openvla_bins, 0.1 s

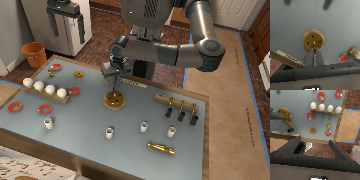R -317 -254 878, -10 67 73, -95 -28 13, 128. L -111 -8 922, -20 64 74, -87 23 -43, 10. Base. Camera 757, 10 -67 -73

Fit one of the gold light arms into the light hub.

128 128 128 128 128 128 255 127 128 129 126 131 125 1 128 128 128
